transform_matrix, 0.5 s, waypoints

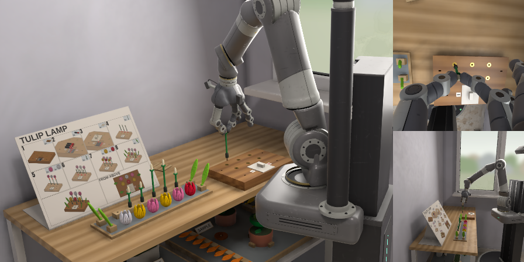R 437 -275 974, 16 -16 -98, -37 -93 9, 2, tips 0 -14 175, 30 96 176, 0 11 177, -30 95 176. Base. Camera -342 1381 1608, 45 -83 -33, -89 -46 -6
matrix: 0.917 -0.366 0.156 0.437 -0.343 -0.926 -0.155 -0.275 0.202 0.089 -0.975 0.974; gripper: 0.002; thumb: 0.000 -0.014 0.175; index: 0.030 0.096 0.176; middle: 0.000 0.011 0.177; ring: -0.030 0.095 0.176
base: 0.000 0.000 0.000

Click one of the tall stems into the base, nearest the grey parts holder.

matrix: 0.917 -0.367 0.158 0.437 -0.345 -0.927 -0.150 -0.275 0.201 0.083 -0.976 0.958; gripper: 0.000; thumb: 0.000 -0.004 0.171; index: 0.030 0.095 0.176; middle: 0.000 -0.005 0.170
